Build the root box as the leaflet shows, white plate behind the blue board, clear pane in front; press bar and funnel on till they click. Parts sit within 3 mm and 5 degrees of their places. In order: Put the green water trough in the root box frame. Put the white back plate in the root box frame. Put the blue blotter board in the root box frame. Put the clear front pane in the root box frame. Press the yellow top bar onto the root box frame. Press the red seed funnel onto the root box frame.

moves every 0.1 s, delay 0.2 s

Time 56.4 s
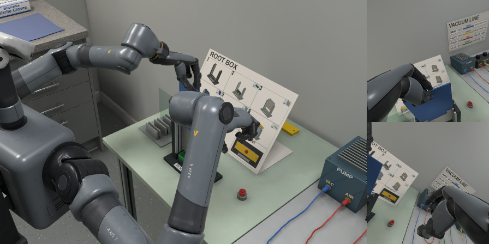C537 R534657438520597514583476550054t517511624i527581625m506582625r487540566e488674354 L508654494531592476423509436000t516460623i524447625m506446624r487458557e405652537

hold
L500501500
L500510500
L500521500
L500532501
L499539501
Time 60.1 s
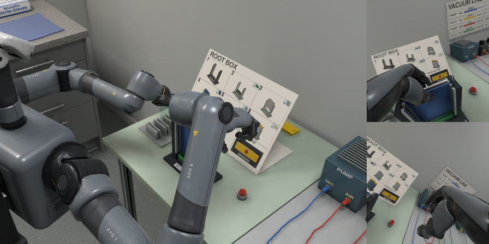C537 R533657438520597514583476550054t517511624i527581625m506582625r487540566e488674354 L508689494531592476424509436017t516462624i526429627m506427624r487458557e400670539

L500499500t501515499
L500497499t500505500
L499491499t500499500
L499485501
L499479508500500501500e500487502
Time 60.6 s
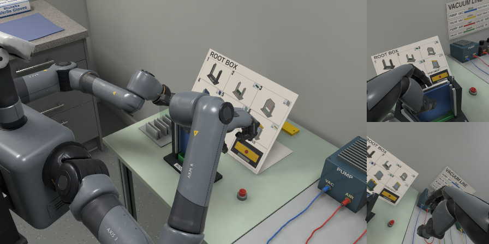C537 R534657438520597514583476550054t517511624i527581625m506582625r487540566e488674354 L508689494531592476424509436029t517477623i525432625m506432624r487460567e400670539

L498475516e496483505
L495478528499500501500
L492483540499500502500
L489490547500500502500
L486496548
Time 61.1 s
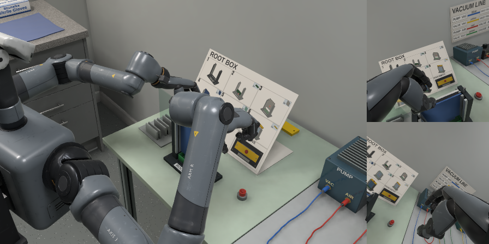C537 R534657438520597514583476550054t517511624i527581625m506582625r487540566e488674354 L507677503530592475424507435027t517475623i525432625m506432624r487460567e398664542

L483503547500500501500
L481508546501500501500
L480511545
L480512544e469504509
L480512544501501500500e472504507
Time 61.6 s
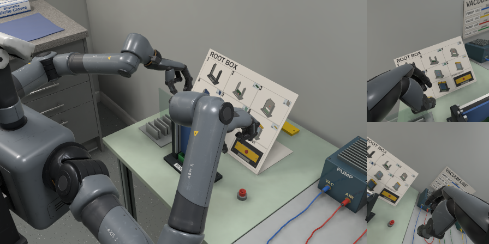C537 R534657438520597514583476550054t517511624i527581625m506582625r487540566e488674354 L499678529528593476424506436027t517475623i525432625m506432624r487460567e384666548

L481512541e475505505
L485517532
L490521521501500501500
L495525510
L499525503
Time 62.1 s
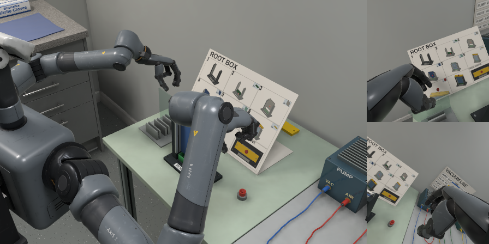C537 R533657438520597514583476550054t517511624i527581625m506582625r487540566e488674354 L490686550528593477423507437027t517475623i525432625m506432624r487460567e370669552

L500522500
L500515500
L500509499
hold
L500500500
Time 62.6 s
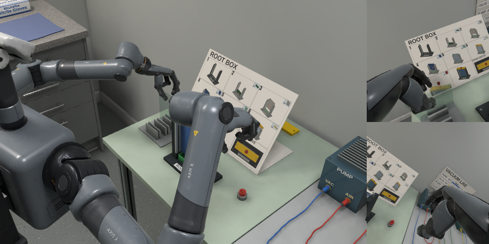C537 R534657438520597514583476550054t517511624i527581625m506582625r487540566e488674354 L489697552527594477423507437027t517475623i525432625m506432624r487460567e367674551

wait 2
L499500500t500496500i499506499m500505500
L499501500
Lt500496500i499505500m500505500
L500501500500500499500t500497500i500504500m500505500
L500500500t500497500i500504500m500505500
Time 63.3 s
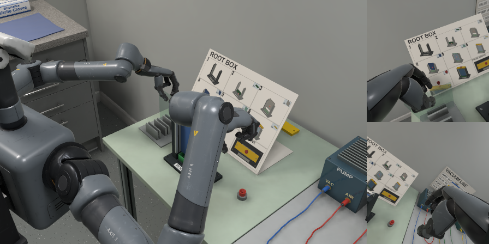C537 R534657438520597514583476550054t517511624i527581625m506582625r487540566e488674354 L489697552527594477423507437020t517472623i525436624m506435625r487460567e367675551

Lt500497500i500505500m500505500
Lt500496500i500504500m500505500
Lt500496500i500505500m500505500
Lt500496500i500505500m500505500
Lt500496500i500505500m500504500
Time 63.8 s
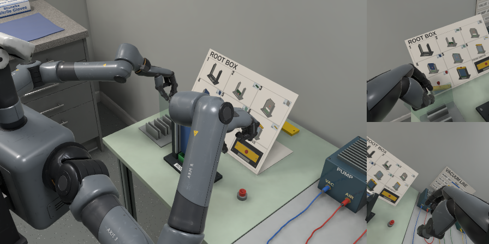C537 R534657438520597514583476550054t517511624i527581625m506582625r487540566e488674354 L489697552528593477423508437007t517467623i524443625m506444625r487460567e367675551

Lt499500500i500502500m500501500
Lt501491497i500504498m500504497r500500499
Lt502481493i499508496m500508495r500500497
Lt503475489i499512494m500511493
Lm500511494r500500497
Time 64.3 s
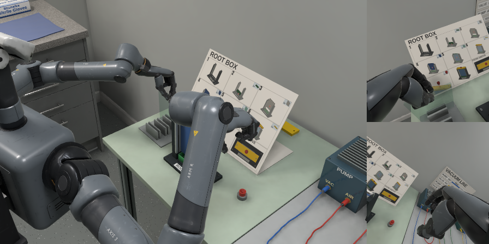C537 R534657438520597514583476550054t517511624i527581625m506582625r487540566e488674354 L489697552528593477423508437000t517464623i524447624m506447624r487460566e367675551

L500498500t503477490i499512495r500500497
L500488500r500500497
L500477499r500500497
L501467497
L504462492r500499497
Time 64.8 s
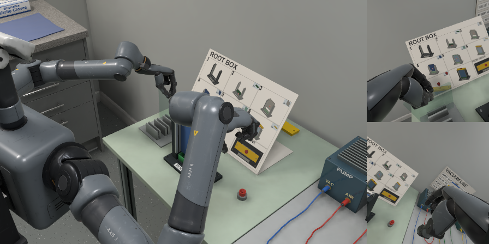C537 R534657438520597514583476550054t517511624i527581625m506582625r487540566e488674354 L489694552528593477423508437000t517462623i524447624m506448624r487460561e367675551

L510464481e515480500
L516468471
L519470465i499513494r500499499
L520470463501500499500
L520469462
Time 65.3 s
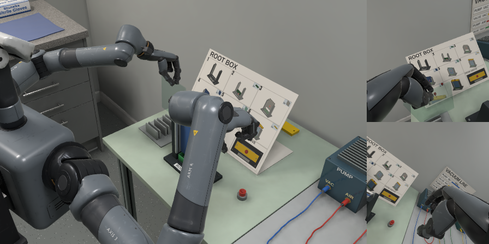C537 R533657438520597514583476550054t517511624i527581625m506582625r487540566e488674354 L494676542528593477423508437000t517462623i524447624m506448624r487459558e374665551

L519469462501500499500
L518468461501500498500
L516468460502501498500e527477486
L513469460502501498500e523477486
L509471458e523479484
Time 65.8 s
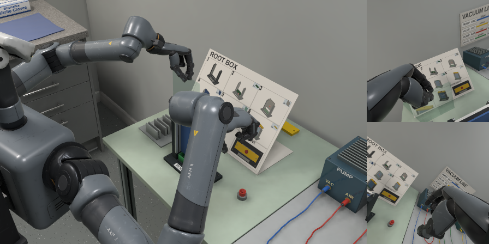C537 R534657438520597514583476550054t517511624i527581625m506582625r487540566e488674354 L504659521530593479423510437000t517462623i524448624m506448624r487458557e391656546

L504477455500500500500e520480484
L500483455498500502500e517484485
L497490464497500502500
L497496476497499502500
L498499488
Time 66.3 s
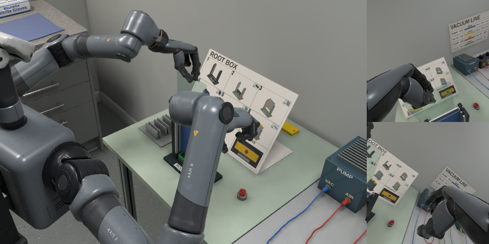C537 R534657438520597514583476550054t517511624i527581625m506582625r487540566e488674354 L507647497529593479423510437000t517462623i524448624m506448624r487458557e402645537

hold
L499499500
hold
hold
hold
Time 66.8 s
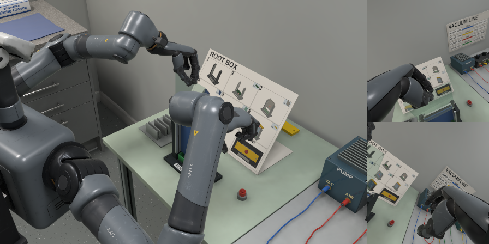C537 R534657438520597514583476550054t517511624i527581625m506582625r487540566e488674354 L506646492528593477423507436000t517462623i524448624m506448624r487458557e405643535

L500505500500501500500
L499509499501502499500
L499510499
L499508500501501499500
L499504500
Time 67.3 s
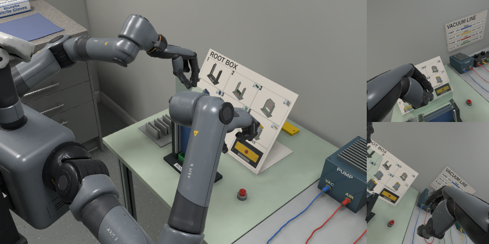C537 R534657438520597514583476550054t517511624i527581625m506582625r487540566e488674354 L506648492528593477422508438000t517462623i524448624m506448624r487458557e404645536

hold
L500500500
hold
Lt504477490r500499499
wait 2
L501503501
L501506501
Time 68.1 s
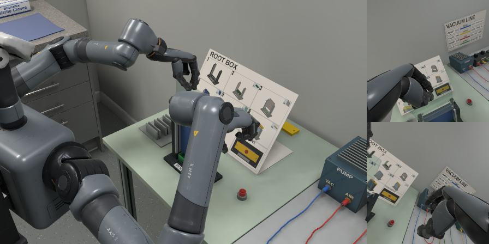C537 R534657438520597514583476550054t517511624i527581625m506582625r487540566e488674354 L506651492529593478422509439000t517462623i524447624m506448624r486457556e404646536

L501508501500499501500
L500508500
L500505500
hold
hold
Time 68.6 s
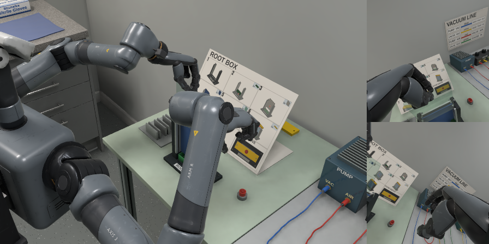C537 R534657438520597514583476550054t517511624i527581625m506582625r487540566e488674354 L506654492528593478422509438000t517462623i524447624m506448624r486457556e404648537

L499510500
L499521500
L500533500
L500541500e494518506
L500543500
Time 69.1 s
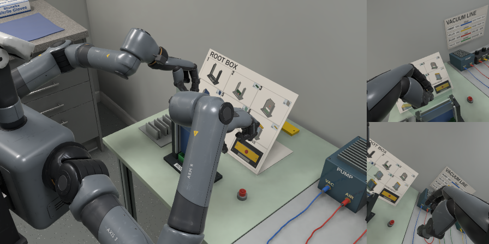C537 R534657438520597514583476550054t517511624i527581625m506582625r487540566e488674354 L506659492528593478422509438000t517462623i524448624m506448624r486457556e403651538

L499540500
L500532500
L501521501
L501510501
hold
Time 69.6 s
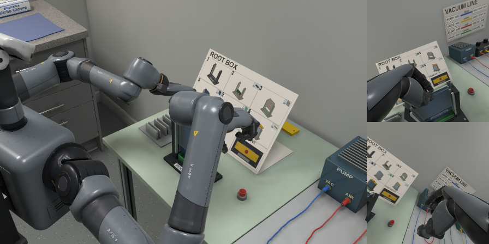C537 R534657438520597514583476550054t517511624i527581625m506582625r487540566e489674354 L506680492528593478422509438000t517462623i524448624m506448624r486457556e401661540

L501500502500500500500
L501500502
Lt499500500i500496500m500495500
Lt499500500i500495501
Lt500499500i500495501m500495500
L501500501i500495500m500495499
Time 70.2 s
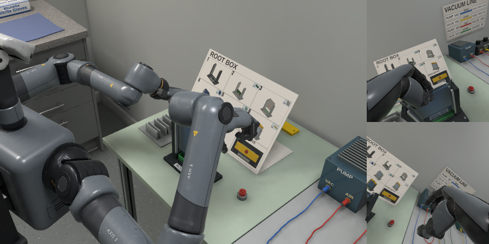C537 R533657438520597514583476550054t517511624i527581625m506582625r487540566e488674354 L506683492528593478422509438000t517463623i524448624m506448624r486457556e401663540

Li500495500m500495499
Li500495500m500494500
Li501493501m500492502
Li501493501m500492502
Li501493501m500492501
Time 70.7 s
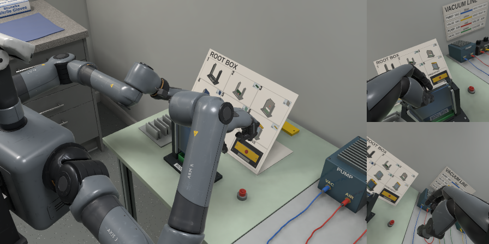C537 R533657438520597514583476550054t517511624i527581625m506582625r487540566e488674354 L507683492528593478422509438010t516465624i525439625m506439623r486457556e401663540

Li501493500m500492500
Li501493500m500492500
Li501492500m500492501
Li501491500m500491501
Li501492500m500494500
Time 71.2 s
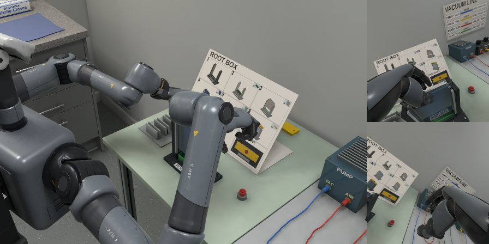C537 R533657438520597514583476550054t517511624i527581625m506582625r487540566e488674354 L507683492528593478422509438023t516466624i526428626m506425625r486457556e401663540

Lt501497499
hold
hold
L500501501
L500506501
L500511501
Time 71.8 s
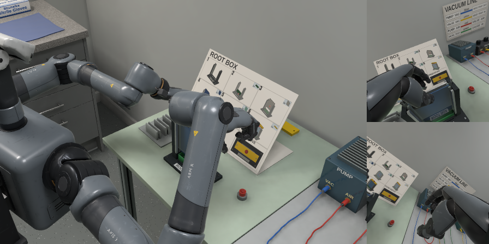C537 R533657438520597514583476550054t517511624i527581625m506582625r487540566e488674354 L507683492528593478422509438032t517466623i527417626m506417625r486457556e401663540

L500514500
L501513500
L501508500
hold
L500500501
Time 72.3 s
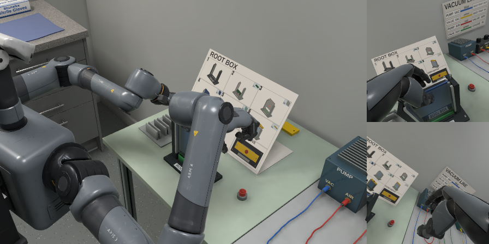C537 R533657438520597514583476550054t517511624i527581625m506582625r487540566e488674354 L507688492528593478422509438032t517465623i527417626m506417625r486457556e400666540

L500500501
hold
Lt500499500
Lt500501500
Lt500501500i500498500m500498500
Lt500502500i500497500m500497500
Lt500503500i500497500m500497500
Lt500508500i501494500m500494500r500501502
Lt500519500i501490500m500490500r500501505
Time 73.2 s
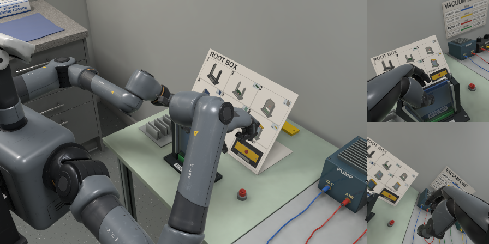C537 R534657438520597514583476550054t517511624i527581625m506582625r487540566e488674354 L507689493528593478422509438035t517468624i527416626m506415625r486457556e400666540

Lt500526500i502484499m500486500r500501505
Lt500524500i501485498m500484500r500501505
Lt500514501i500497499m500502499r500502506
Lt500489499i499510500m500510499
L500499500t500492499i499510500
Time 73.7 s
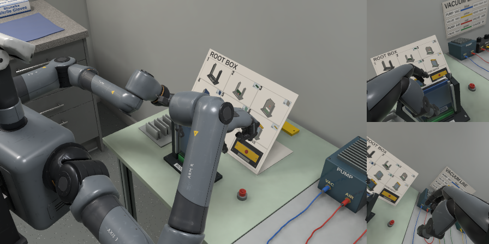C537 R534657438520597514583476550054t517511624i527581625m506582625r487540566e489674354 L507689493528593478422509438079t517494624i529397625m506399625r487458562e400666540

L499498499i499508499m500510500
L499497499t500497499i499508499m500512500
L500490500t500490500i499511500m500512500
L499482501501500500500t500489500i499511500m500512500e501489500
L494477507504500499500t500490500i499512500m500512500e495484504
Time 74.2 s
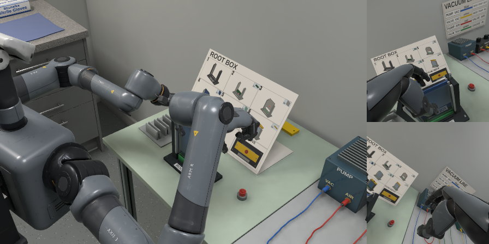C537 R534657438520597514583476550054t517511624i527581625m506582625r487540566e488674354 L507688492528593478422509438060t517489623i527411625m506414624r487460566e400666540

L489475515507501498500t500492500i499512500m500512500
L481478524511502497500t500492500i499512500m500512500
L475483533515502497500t500492500i499512500m500505500
L471493538515501497500t500497500i499506500m500505500
L469504539512501497500t500497500i500505500e457500517
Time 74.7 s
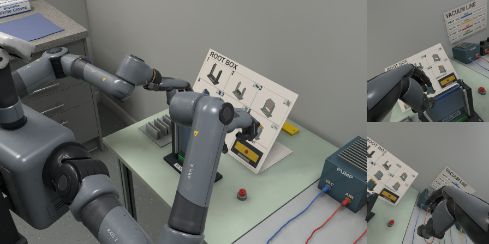C537 R534657438520597514583476550054t517511624i527581625m506582625r487540566e488674354 L501676501532594491421521442022t517473624i525432625m506435625r487460566e396659543

L468513538509501498500t500497499i500503499m500502499e454506516
L468518537507500498500t500499500i500502500m500501500e454511512
L469522536507500498500t500497499i500502499m500502499e453512508
Re498497498 L469522536507500498500t501490497i500505498m500505498r500499498
L469521536506500498500t500500501i500499500m500500501r500500501
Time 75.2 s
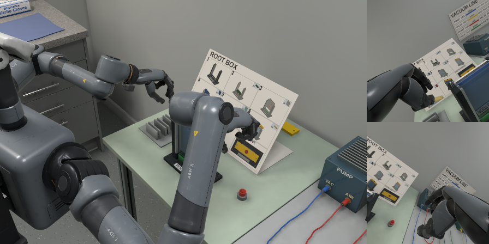C537 R534657438520597514583476550054t517511624i527581625m506582625r487540566e488674354 L484681523537592509423536448013t517468623i525439625m506439624r487460566e372661552

L469521535506500498500t500503501m500498501r500500501
L469522535506500498500i500497501
L469522537506500498500
L469521536506500499500
L468520536506500499500
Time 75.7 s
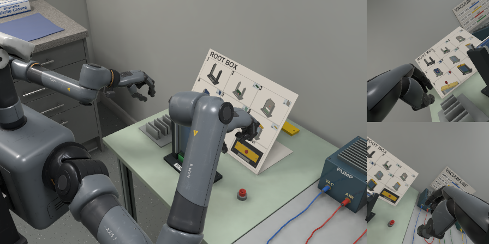C537 R533657438520597514583476550054t517511624i527581625m506582625r487540566e488674353 L467692544541589520424546453012t517467623i525439624m506439624r487460567e345666552

L468519536507501499500e461494484
L467519535507501500500e467491484
L465518535506502502500
L464516535505502503500
L464514534505502503500
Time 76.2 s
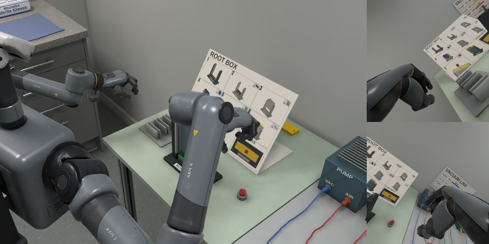C537 R534657438520597514583476550054t517511624i527581625m506582625r487540566e488674353 L450703564543585531424552460012t517468623i525439624m506439624r487460567e323665544

L463513534506503504500
L462512533506504505500
L461510533505504506500
L460509532505504508500
L460508531505504509500
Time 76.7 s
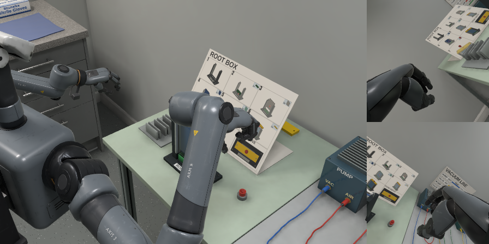C537 R534657438520597514583476550054t517511624i527581625m506582625r487540566e488674353 L430710583538584538418550471012t517468623i525439624m506439624r487460567e310659535

L460506530505505509500
L461505529504505509500
L468504523503504508500
L477502516503503506500
L487501509
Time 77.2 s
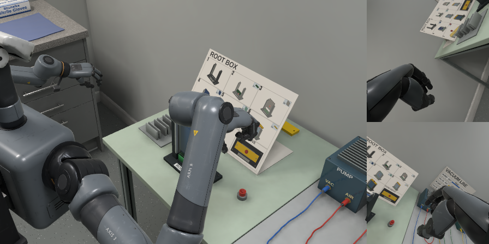C537 R533657438520597514583476550054t517511624i527581625m506582625r487540566e488674353 L408714600528586543409538483012t517468623i525439624m506439624r487460567e303657529

hold
L500499500500500501500
hold
L500500500
hold
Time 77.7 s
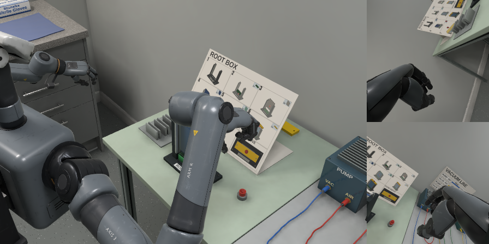C537 R533657438520597514583476550054t517511624i527581625m506582625r487540566e488673353 L403714604525586544407534486012t517468623i525439624m506439624r487460567e303656528

hold
B500500497
B500500488
B500500472
L502499499 B500500455
R501500498 B500500442
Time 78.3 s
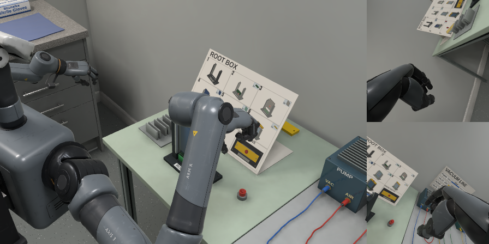C537 R533657437520597513584476549054t517511624i527581625m506582625r487540566e487673352 L405714603525586544407534487012t517468623i525439624m506439624r487460567e304656529

R501500497 L502499499 B500500434
B500500431
L500500500 B500500431
R499500500 B500500435
B500500443
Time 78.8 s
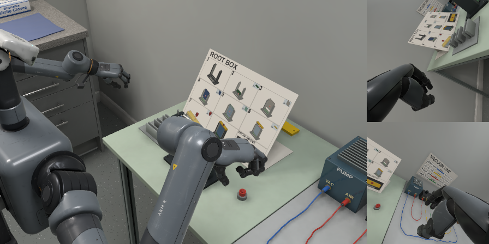C537 R532657405523597509592476530054t517511624i527581625m506582625r487540566e468674333 L442714596534586537406534507012t517468623i525439624m506439624r487460567e327656545

B500500455
R500500501 L499500501 B500500470
B500500486
R500499503 L498500502 B503500497
B512500502
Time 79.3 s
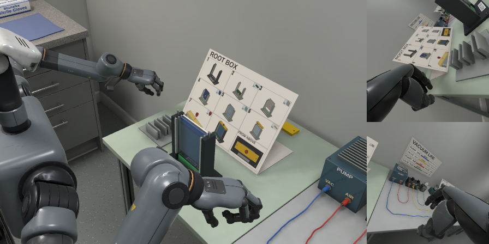C537 R524657378524597505596476511054t517511624i527581625m506582625r487540566e447674319 L474714582541586530409534525012t517468623i525439624m506439624r487460567e351656555

B523500502
B533500502
B543500503
B551500503
B558500503
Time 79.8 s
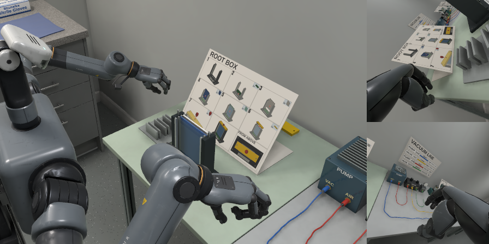C537 R531657382524597504596475510054t517511624i527581625m506582625r487540566e455674324 L482714586541586530410534526012t517468623i525439624m506439624r487460567e359656559

B562500502
B565500502
B565500502
B564500503
B561500503
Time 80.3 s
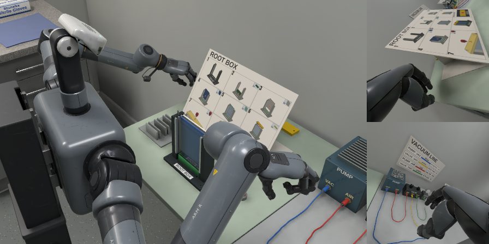C537 R560657399524597504596476511054t517511624i527581625m506582625r487540566e484673340 L509714603541586530409534525012t517468623i525439624m506439624r487460567e387656575

B556500502
B550500501
B542500501
R498499499500500500500 B533500501
B522500501
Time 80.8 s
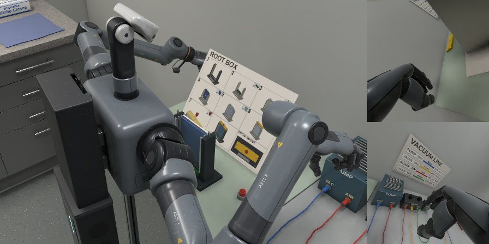C537 R587657414524597504596476512054t517511624i527581625m506582625r487540566e513673356 L534714618540586530409534524012t517468623i525439624m506439624r487460567e414656590

R497499498 B511500500
hold
hold
hold
hold
